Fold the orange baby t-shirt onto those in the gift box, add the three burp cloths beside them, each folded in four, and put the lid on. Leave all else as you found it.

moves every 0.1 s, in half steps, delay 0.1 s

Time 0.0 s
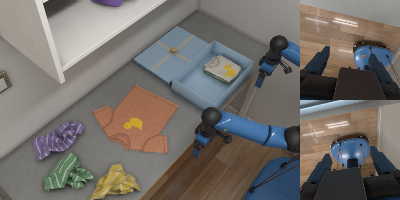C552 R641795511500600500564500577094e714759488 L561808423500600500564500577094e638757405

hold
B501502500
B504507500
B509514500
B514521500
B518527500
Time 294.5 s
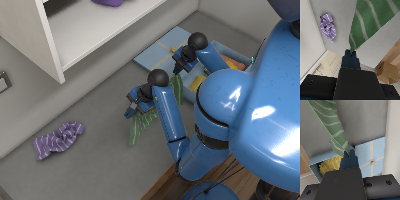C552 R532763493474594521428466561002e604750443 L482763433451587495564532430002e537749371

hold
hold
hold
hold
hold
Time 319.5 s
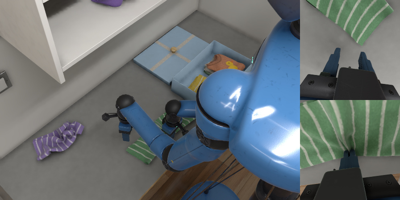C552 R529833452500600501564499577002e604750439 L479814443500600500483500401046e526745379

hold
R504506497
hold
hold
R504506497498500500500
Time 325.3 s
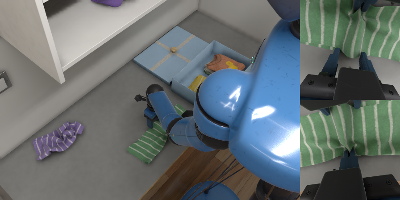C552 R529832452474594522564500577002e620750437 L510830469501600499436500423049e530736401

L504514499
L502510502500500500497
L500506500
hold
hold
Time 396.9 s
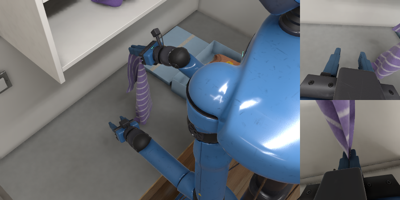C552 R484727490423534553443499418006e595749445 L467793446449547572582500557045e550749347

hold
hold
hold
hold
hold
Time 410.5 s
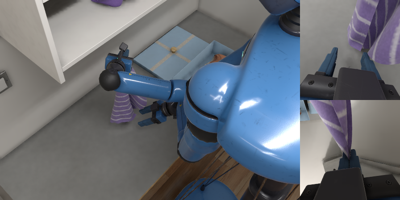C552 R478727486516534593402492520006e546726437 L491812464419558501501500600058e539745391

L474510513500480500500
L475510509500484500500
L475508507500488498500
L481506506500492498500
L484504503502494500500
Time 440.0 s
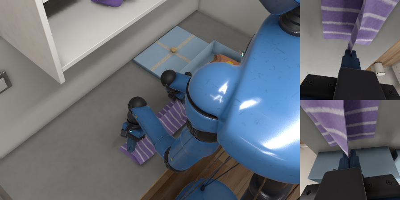C552 R544820498535592519428514568006e592748451 L482820426487591461579486440002e526747382

R486520513497502496500 L486520515497498496500
R486520513497502496500 L486520513
R486520513 L486520513498498498500
R486520511498500498500 L486522513500498498500
R488520510498500498500 L486520513499500496500
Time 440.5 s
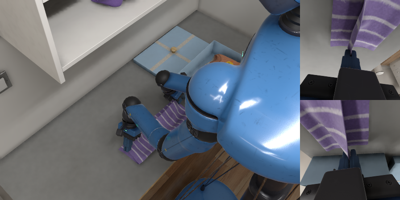C552 R540826501538591516429517568006e583746456 L478826430490591459580482442002e520743391

R490518510498502498500 L490518510
R491514508 L491514508
R493510505 L495510505500498500500
hold
L500500500
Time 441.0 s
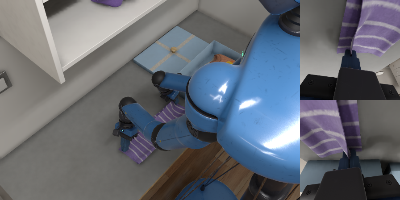C552 R538830503539591515430519569006e578744459 L476831432492591459580481443002e517740396

hold
hold
hold
hold
hold
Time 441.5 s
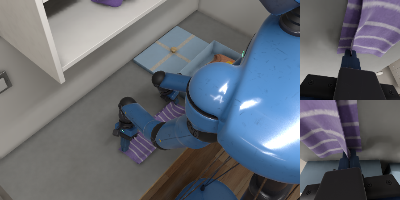C552 R538830503539591515430519569006e578744459 L475831432492591459580481443002e516739396

R495502505 L494500499498500498500
R493502507500500498500 L488502500
R495502507 L488500502
hold
hold
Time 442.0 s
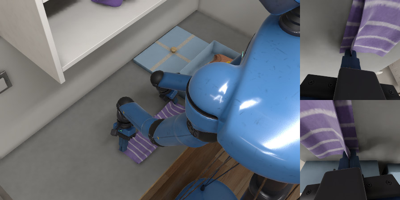C552 R536831505540591514430520569006e575742460 L473831432493590458580480443002e514738398

hold
L502500500
hold
R498500500500500500534 L500500502500500500538
R496500503 L496498503
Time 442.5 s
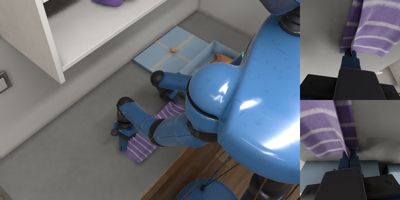C552 R536831504540591515430520569006e575742460 L474831433493590458580480443002e514738399

R496498503 L496498503
R496498503 L496500503502500500500
R496498503 L496500503
R497498505502500502500 L496498501
R497498505 L496498503
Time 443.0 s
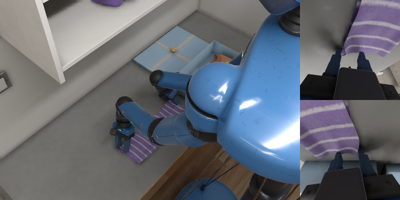C552 R536831505540591515430520569040e574742461 L473831433493591459580480443040e514737399

R496498503 L496500503
R496498503 L496498503500500502500
L498498502
hold
hold
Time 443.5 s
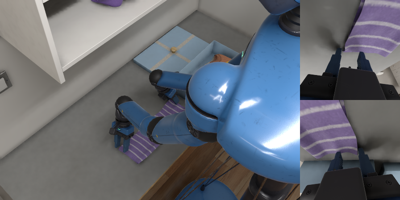C552 R535831506539591515430519569040e574742461 L472831434492591459580481443040e513737400

R500490498498502502504 L500490502504500497506
R498478498495502507500 L500478502508502497500
R497470496496502509500 L500470502509504494500
R497468494496504511500 L501466504511506494500
R495470493494506513500 L501468504511510494500
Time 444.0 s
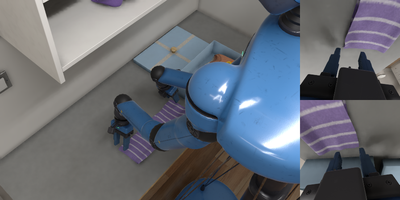C552 R534825505533593512430516570044e579744459 L472825435494594466578482439046e516741393

R492474489495508515500 L501474504511512492500
R491478485497510515500 L499478506513512492500
R490480481498514513500 L499480506513514494500
R489482476498518513500 L499482504511516494500
R488482470498520513500 L499482504511516494500
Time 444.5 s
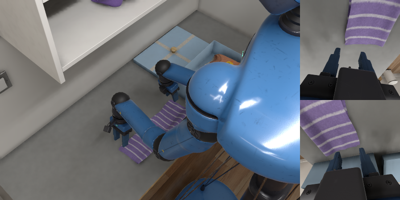C552 R532819502523597506436510576044e585746457 L472819436497597476569485429046e519743388

R488486466498524513500 L501484504511518494500
R487488464501526514500 L501486504509520494500
R487492462500526512500 L499490504507520495500
R487494464500524510500 L499494504507520495500
R490498469501520508500 L498498502506516497500
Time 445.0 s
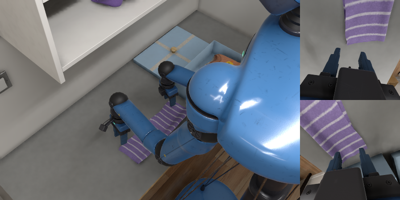C552 R528816491511599502456503590044e591748451 L471815438499599486552488416046e520745383

R494498477501516506500 L498498502504512499500
R496500489500510502500 L500498502
R499500496
hold
hold
R499500492498506502500 L500500502502504500500
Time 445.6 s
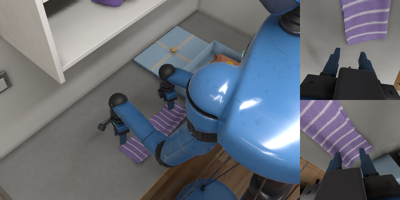C552 R527815488509600502463501593044e593749450 L471815438499599488548490413046e521745383

R497500482499512504500 L500500502504506499500
R495500474501518504500 L500498502504508499500
R495500470501522504500 L501498504506510499500
R493502465501526504500 L501498506508512499500
R493504463499528504500 L501498506506514499500
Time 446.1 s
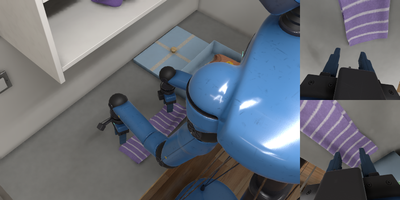C552 R526816482506600501478501598044e595749448 L471815439499600492541493409046e521746381

R493502463499528506500 L501498506506516497500
R495502462501530506500 L501498506506516497500
R497506464501530504500 L501498506506516499500
R496506466499528504500 L503498506506518499500
R496506466498528502500 L503500506504518499500
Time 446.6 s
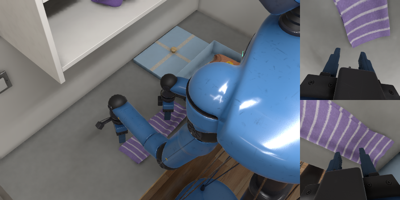C552 R524817471501600500506500600044e599750445 L472814441500600497526498404046e522746380

R498506466500528502500 L501500506504518499500
R498508468500528502500 L501500506502518500500
R499508470500528502500 L503500504502518500500
R499510470498530500500 L503498506502520500500
R500512467498532500500 L503498506500522500500
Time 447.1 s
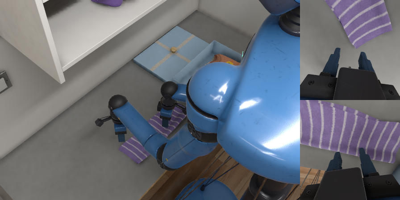C552 R524819463500600500530500595044e601750444 L472815442500600500511500401046e522746380

R500516467500536500500 L503500508500526500500
R500520469500536500500 L503500508500526500500
R501524471500532500500 L503498506500524500500
R502528477500526500500 L503498504500520500500
R501530486500514500500 L501500504500512500500
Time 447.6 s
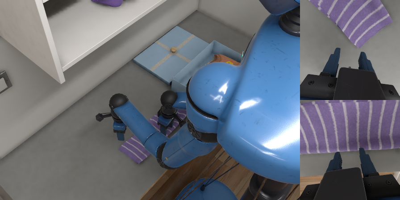C552 R524825454500600500561500579044e601750443 L473814444500600500486500401046e522746381

R501530492498504502500 L500500502
R499528496
R502524500500500500500
R500512500
hold
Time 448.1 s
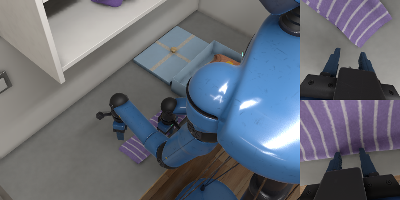C552 R524832453500600500564500577044e600750443 L473814444500600500482500402046e522746382

hold
hold
R500502500
R500504500
R500506500
R500506500
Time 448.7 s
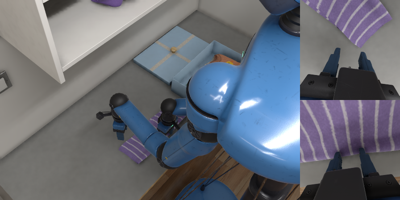C552 R524833453500600500564500577044e600750443 L473814444500600500483500402046e522746381

R500506500
R502506500
hold
hold
hold
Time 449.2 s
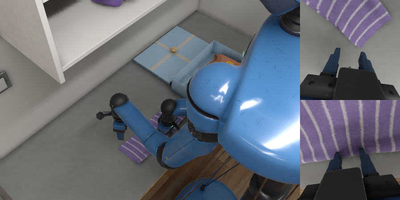C552 R524834453499600500564500577044e599750443 L473814444500600500483500402046e522746381

R502506500500500500490
R502506500500500500490
R502504500500500498490
hold
R500506500498500500490
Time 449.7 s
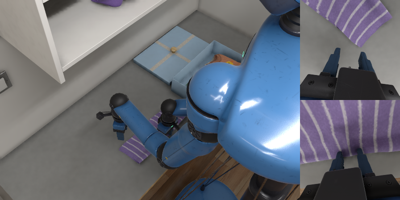C552 R524834453500600500564500577035e599750443 L473814444500600500483500402046e522746381

R502506500498500500490
R502504500500500498490
R502504500500500498490
R502506500500500500490
hold
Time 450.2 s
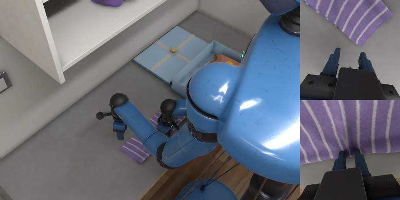C552 R524834453499600500564501577024e599750443 L473814444500600500483500402046e522746381

R502506500500500500490
R502506500500500500492
R502504498500500498493
R502506498498500498495
R502506500498500500495
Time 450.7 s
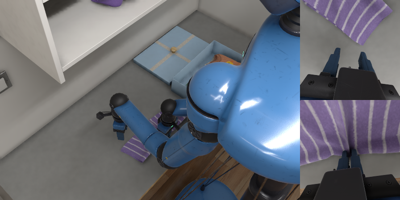C552 R524834453500600500564500577007e599750443 L473814444500600500483500402046e522746381

R502506500
hold
hold
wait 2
R502504498502500502500 L507500507500506500500
R502504498505500507500 L515500514500512500500
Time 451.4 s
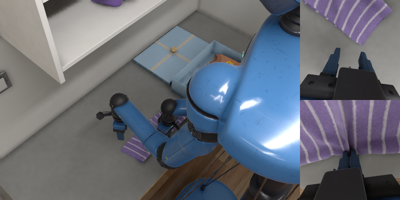C552 R524834453499600500564500577007e600750443 L473814444500600500482500402046e522746381

R502502500508500511500 L522500520500516500500
R502500500510500512500 L527502527500518500500
R500500500513500514500 L532502531500522500500
R500498500513500516500 L536504532502522500500
R502498500513500514500 L536506532502522500500
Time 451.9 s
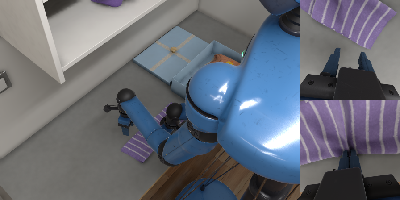C552 R524833453487598511564500577006e607750442 L482815452500600500463500407046e523745385

R502498500510500512500 L536506532500520500500
R500498500508500509500 L534506532500518500500
R500500500505500507490 L534508532500518500500
R500500500505500507500 L534512530500516500500
R500500500505500507500 L534514532500516500500
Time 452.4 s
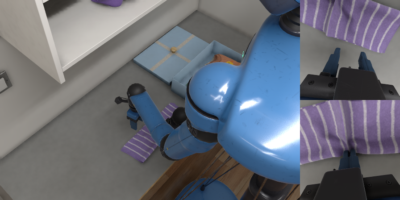C552 R524832452478596518564500577004e612750442 L491818461500600500447500415046e525744390

R500502502505500505500 L534516532502514500500
R502502502505500503500 L534520530502514500500
L529520527500512498500
R500502502502500502500 L527518524500510498500
L522516518500506500500
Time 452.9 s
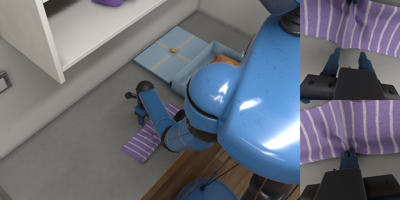C552 R524832453475594522564500577002e614750442 L500823469500600500437500422046e525741397

L517514513500504500500
L508506509
hold
L500500500
hold
hold
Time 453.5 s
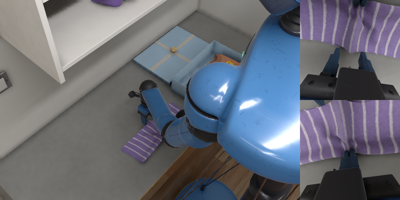C552 R524832453474594522564500577002e614750442 L502825471500600500436500423046e526740399

L502504498
L504508497
L506514497
L506516497
L503518495
L503520495
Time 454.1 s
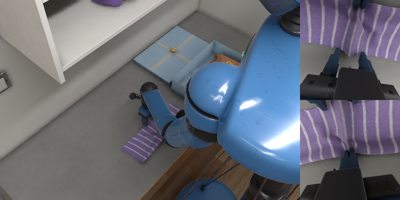C552 R524832453474594522564500577002e614750442 L503827470500600500436500423046e526740399

L502520498
L502520500
L502516500
L500510500
L500504500
